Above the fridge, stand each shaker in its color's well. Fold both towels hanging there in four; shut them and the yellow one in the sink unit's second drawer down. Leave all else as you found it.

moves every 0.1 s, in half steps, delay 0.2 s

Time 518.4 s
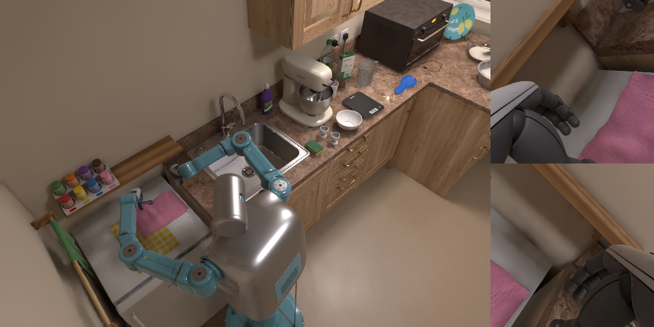C549 R393849535491599511438486577036t515521624i521572625m504573625e478794538 L347857505496600508524509403044t515483624i521424625m504423625e372808408

R568464498498496499500 L532496509497528508500
R568464498497496498500 L533496507497528508500
R568464498498498496500 L535494508498528506500
R566464497499498497500 L534494510498528506500
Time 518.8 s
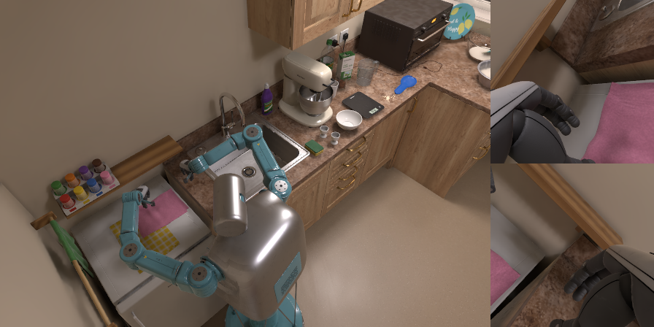C549 R407841534492599510436487575036t515521624i521572625m504573625e491789544 L354855507492599508503508400044t515483624i521424625m504423625e372808409

R566464497499496497500 L534496510497528508500e506492513
R568464498 L535496508497528508500
R568464498497498498500 L533494507497528508500
R567464496497498498500 L533494507497528505500
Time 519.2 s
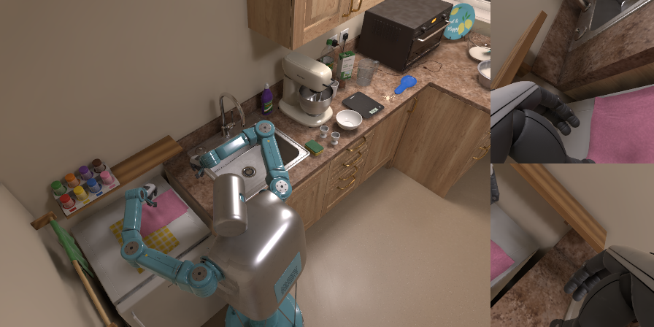C549 R422833533493599509434489574036t515521624i521572625m504573625e505786546 L361854509488599508482506402044t515483624i521424625m504423625e373808411

R566464497499498497500 L532494509497528505500
R566464497499496497500 L532494509497528508500
R559468497 L531496508498524506500
R552472498498498499500 L525496506498520506500
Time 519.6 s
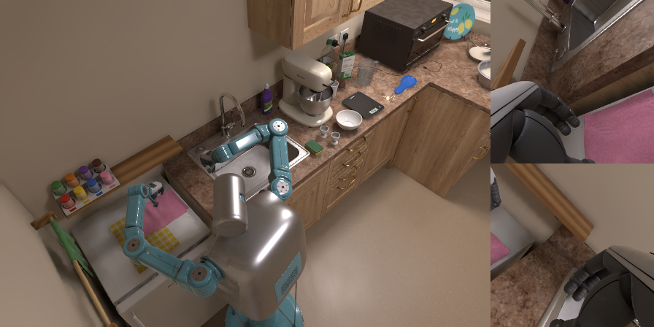C549 R436826533494600508432490573036t515521624i521572625m504573625e519784547 L368853511485598509462503408044t515483624i521424625m504423625e375808414

R537478498 L518498505500516504500
R524486499 L512498503499510502500
R512494500 L506500502
L502500501500502500500
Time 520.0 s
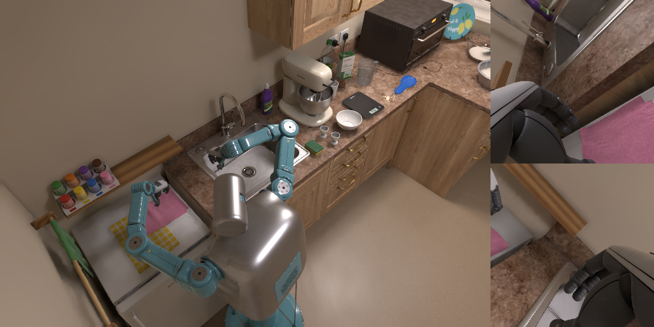C549 R446820532494600507431491572036t515521624i521572625m504573625e530785546 L373852512483598511449500414044t515483624i521424625m504423625e376808417

hold
hold
L503510507501504503500
L507522514500510504500
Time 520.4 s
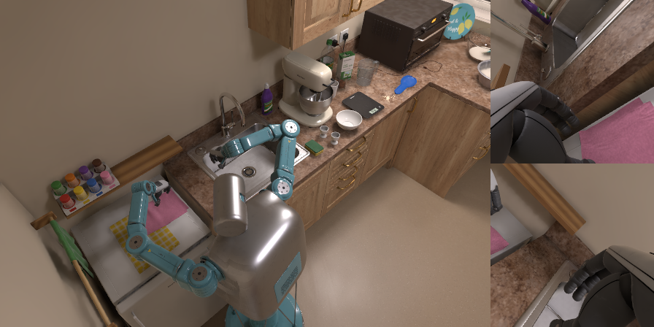C549 R447820532494600507431491572036t515521624i521572625m504573625e531785546 L374852512483598511448500415044t515483624i521424625m504423625e376808417

L514538523501518506500
L517550530503524507500
L517556532503526509500
L517556532502526511500
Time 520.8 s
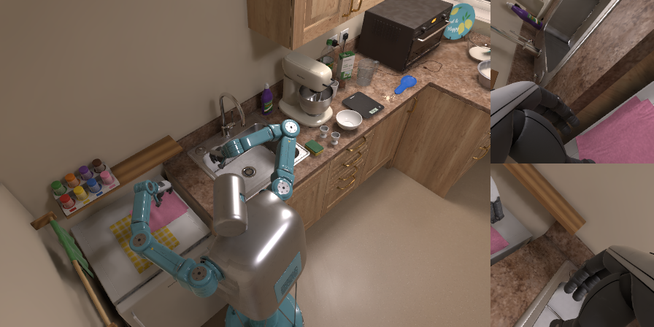C549 R447820532494600507431491572036t515521624i521572625m504573625e531785546 L376858516481597513440499420044t515483624i521424625m504423625e379810421

L515556531503526509500
L515556529502524508500
L510554518501514506500
L506548509
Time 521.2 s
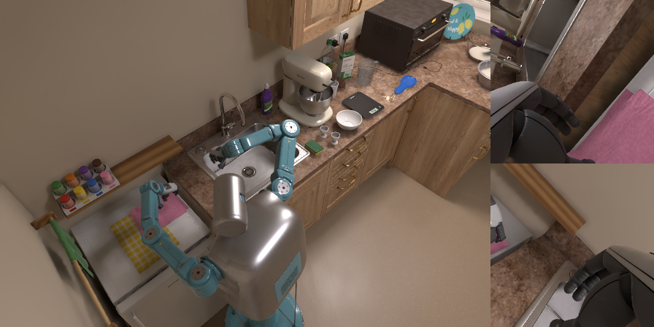C549 R447820532494600507431491572036t515521624i521572625m504573625e531785546 L379870523478596519426496433044t515483624i521424625m504423625e388816431

L501538503
L500524500
L500512500
hold
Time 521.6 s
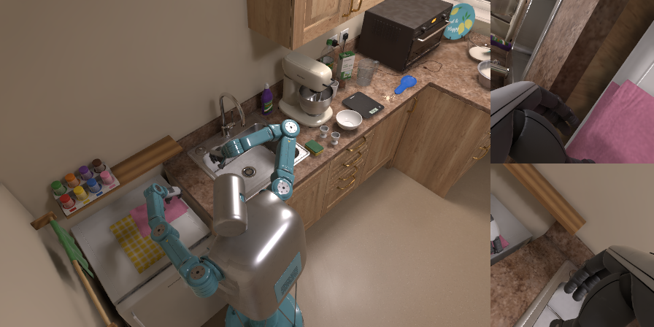C549 R447820532494600507431491572036t515521624i521572625m504573625e531785546 L380879525477595521423495436044t515483624i521424625m504423625e395820436

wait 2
L500500500
L500504500
L500508500
L500508500
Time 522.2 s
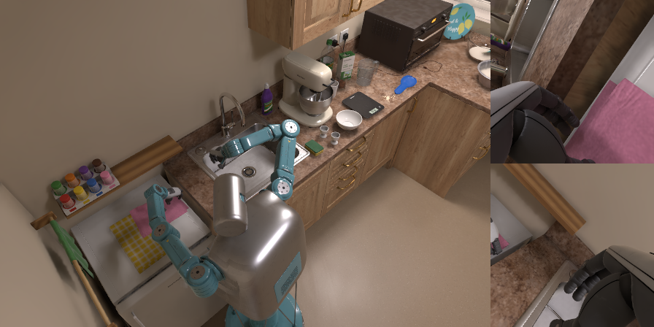C549 R447820532494600507431491572036t515521624i521572625m504573625e531785546 L380880525477595521423495436044t515483624i521424625m504423625e396821437

L500508500
L500510500
L500510500
L500508500
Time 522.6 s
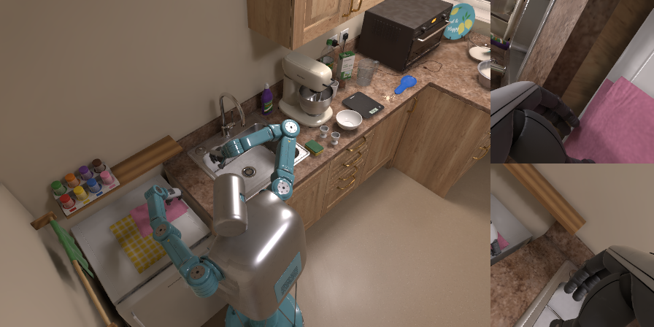C549 R447820532494600507431491572036t515521624i521572625m504573625e531785546 L380882524477595521423495436044t515483624i521424625m504423625e397821437

L500508500
L500510500
L500512500
L498500499i500498501
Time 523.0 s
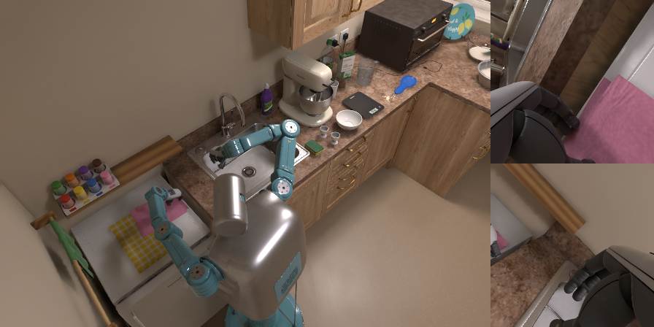C549 R447820532494600507431491572036t515521624i521572625m504573625e531785546 L380883525477595521423496436044t515483624i521425625m504423625e398822438

Li500497501
Li500497501
hold
hold
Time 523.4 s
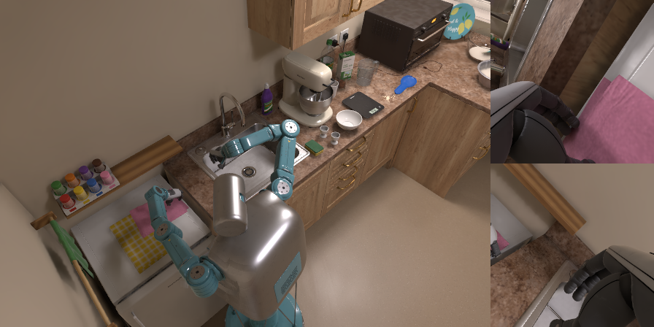C549 R447820532494600507431491572036t515521624i521572625m504573625e531785546 L380883525477595521423496436045t515483624i521424625m504423625e398822438

hold
L500504500501500498500
L498506499502502497500
L498506499505504496500
L498506499506504494500
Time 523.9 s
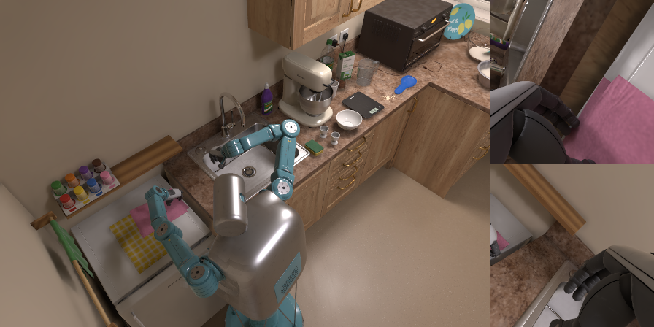C549 R447820532494600507431491572036t515521624i521572625m504573625e531785546 L380883525477595521423496436045t515483624i521423626m504423625e398822438

L498506499503502495500i501499500
hold
Li501499500
hold
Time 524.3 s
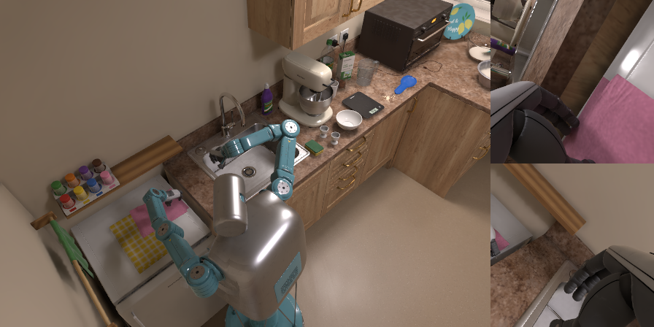C549 R447820532494600507431491572036t515521624i521572625m504573625e531785546 L380884524482595525422501438045t515483624i521423626m504423625e400821439

L500506500
hold
Lt500497500i500501500
Lt501489499i500506499m500503500
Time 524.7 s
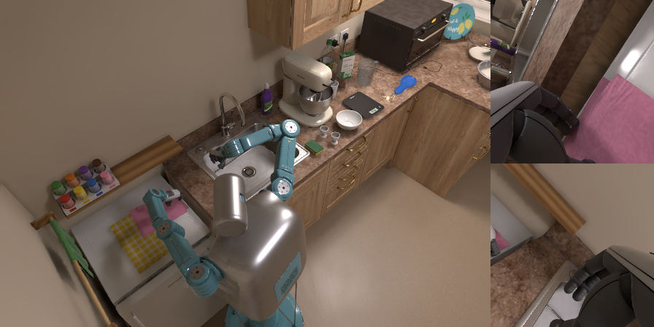C549 R447820532494600507431491572036t515521624i521572625m504573625e531785546 L380884525482595525422502438045t515483624i521423625m504423625e401821440

Lt501482497i500511498m500506499
Lt501483497i500513498m500507499
Lt501488497i500510499m500506499
Lt500496500i500505500m500504500
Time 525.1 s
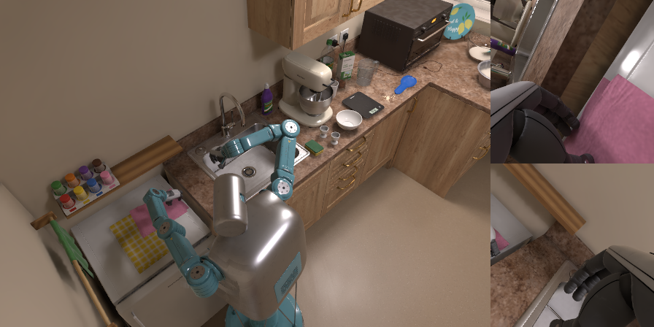C549 R447820532494600507431491572036t515521624i521572625m504573625e531785546 L380884525482595525422502438031t516473623i521428624m504426625e401821440

Lt500502501i500501500m500503500
L501504498t500504502i500499501
L501506498t500505502m500501501
hold
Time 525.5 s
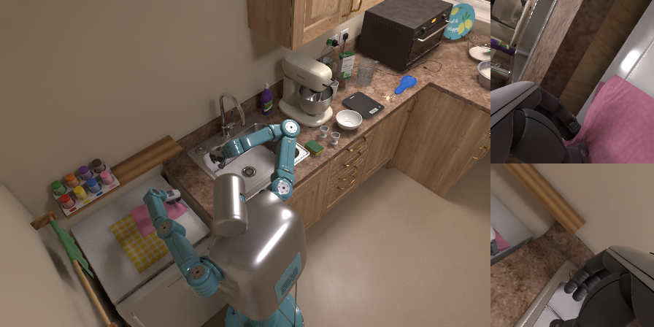C549 R447820532494600507431491572036t515521624i521572625m504573625e531785546 L380884525482595525422501438014t516464622i521437623m504433624e401821441

L498506499t500503501i501498501
Lt500503501m500501500
hold
Lt500505501i500496501m500498500
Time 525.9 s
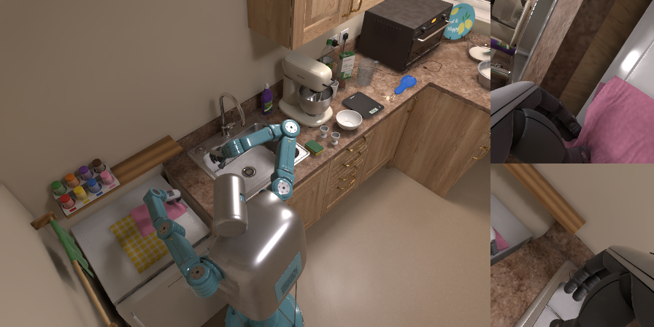C549 R447820532494600507431491572036t515521624i521572625m504573625e531785546 L380884525482595525422501438017t515468623i520437624m504433625e401821440

Lt500507500i500493501m500496500
L499504497t500507500i500492501m500496500
Lt500506500i501492501
Li501493502
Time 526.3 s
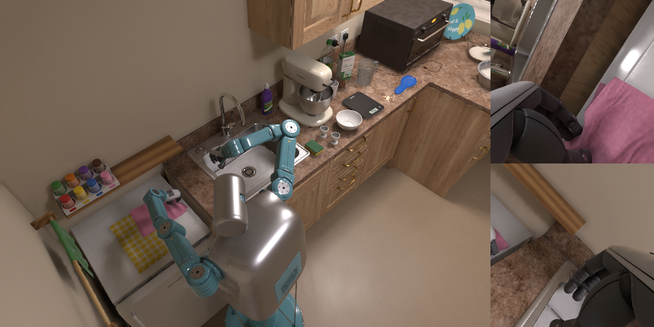C549 R447820532494600507431491572036t515521624i521572625m504573625e531785546 L380884525482595525422501438023t515472624i521436624m504432625e401821441

L502506501t500497500i500498501
Lt501491499i500502500m500502500
L502506501t501485497i500506499m500505499
Lt501485497i500507499
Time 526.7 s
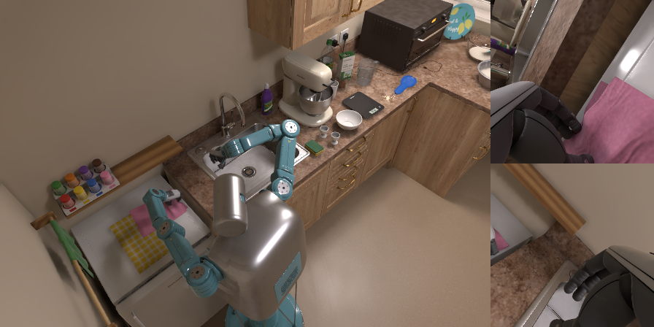C549 R447820532494600507431491572036t515521624i521572625m504573625e531785546 L380884524482595525422501438030t515476624i521432625m504430625e401821440

Lt501487496i500508498m500505498
Lt501492498i500506499m500504499
Lt501494498i500505499m500504499
Lt500497499m500503500
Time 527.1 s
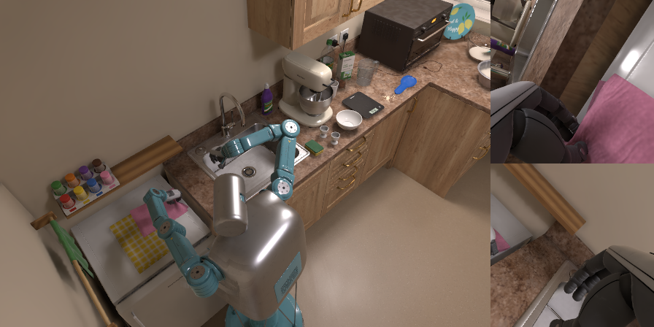C549 R447820532494600507431491572036t515521624i521572625m504573625e531785546 L380884525482595525422501438008t516460621i521440623m504435624e401821441

L498506499t500498500i500502500
Lt500501501i500501500m500500501
Lt500503502i500499501
Lt499504502i500498501m500499501
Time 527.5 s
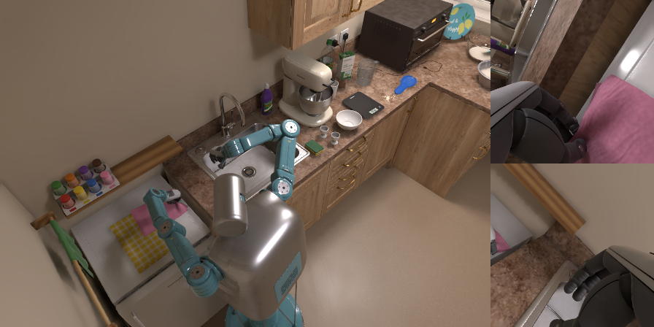C549 R447820532494600507431491572036t515521624i521572625m504573625e531785546 L380884525482595525422501438004t516459621i521442623m504439623e402821441

L498504499m500500501
hold
L498506499t500497500i500501501m500502500
Lt501492498i500504500m500504499
Lt501487495i500508498m500505498
Lt501487495i500509497m500505498
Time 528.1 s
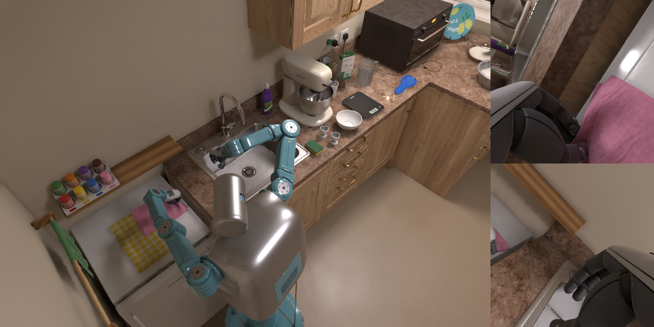C549 R447820532494600507431491572036t515521624i521572625m504573625e531785546 L380884525482595525422501438007t515462623i520442624m504439625e402821441

Lt501487495m500504499
hold
Li500509497m501504499
Lt501486495i500510497
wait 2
Lt501485494i499511496m500504498
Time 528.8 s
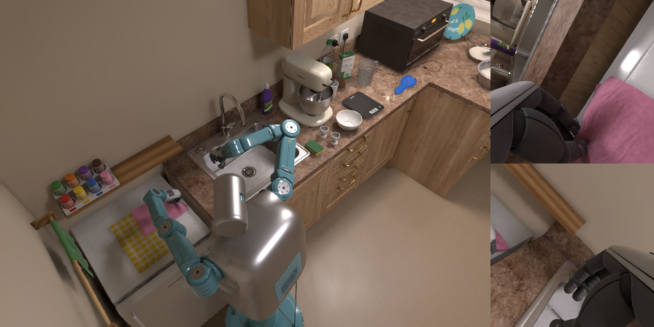C549 R447820532494600507431491572036t515521624i521572625m504573625e531785546 L380884525482595525422502438001t516459623i521443624m505443624e402821441

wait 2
L496494500500500500500m500504499e483504486
L493490496
L494484494t501488495i500509497m500503499
L497482493t500493498i500506499m500501500
L498478496t500495499i500504499
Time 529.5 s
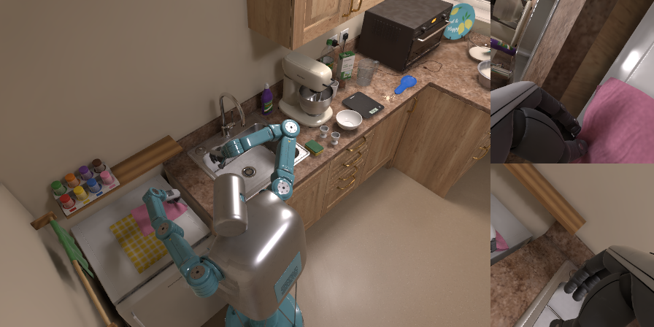C549 R447820532494600507431491572036t515521624i521572625m504573625e531785546 L380883525482595525422501438001t516459623i520443625m505444624e398822438

L495480497i500505499
L493480496t500494498
L495480497
L498486499t500493498i500505498m500502499
